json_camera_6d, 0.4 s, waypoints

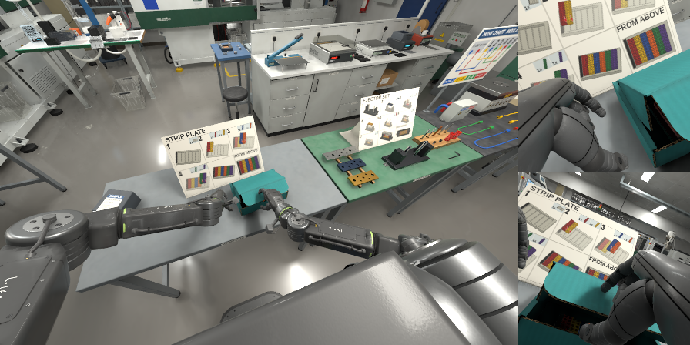R 9 107 689, -49 18 85, -16 -98 12, 29, tips 13 10 105, 12 66 105, 5 36 62, -8 34 55, -18 33 49. L -122 123 701, 34 47 82, 45 69 -57, 33, tips 12 -8 105, 13 -71 105, 5 -36 62, -8 -34 55, -18 -33 50. Base. Head -19 50. Camera 729, 0 -64 -77
{"right": {"position": [0.009, 0.107, 0.689], "rotation": [-0.858, 0.080, -0.507, -0.162, -0.980, 0.119], "gripper": 0.029, "thumb": [0.013, 0.010, 0.105], "index": [0.012, 0.066, 0.105], "middle": [0.005, 0.036, 0.062], "ring": [-0.008, 0.034, 0.055], "little": [-0.018, 0.033, 0.049]}, "left": {"position": [-0.122, 0.123, 0.701], "rotation": [0.829, -0.559, -0.021, 0.448, 0.685, -0.574], "gripper": 0.033, "thumb": [0.012, -0.008, 0.105], "index": [0.013, -0.071, 0.105], "middle": [0.005, -0.036, 0.062], "ring": [-0.008, -0.034, 0.055], "little": [-0.018, -0.033, 0.050]}, "base": [0.000, 0.000, 0.000], "head": [-0.332, 0.874]}

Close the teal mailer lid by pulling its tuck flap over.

{"right": {"position": [0.009, 0.107, 0.689], "rotation": [-0.858, 0.079, -0.507, -0.161, -0.980, 0.119], "gripper": 0.029, "thumb": [0.013, 0.011, 0.105], "index": [0.013, 0.069, 0.106], "middle": [0.005, 0.036, 0.063], "ring": [-0.008, 0.034, 0.055], "little": [-0.018, 0.032, 0.050]}, "left": {"position": [-0.123, 0.123, 0.701], "rotation": [0.829, -0.558, -0.021, 0.446, 0.685, -0.575], "gripper": 0.033, "thumb": [0.012, -0.008, 0.105], "index": [0.013, -0.071, 0.105], "middle": [0.005, -0.036, 0.062], "ring": [-0.008, -0.034, 0.055], "little": [-0.018, -0.033, 0.049]}, "base": [0.000, 0.000, 0.000], "head": [-0.331, 0.874]}
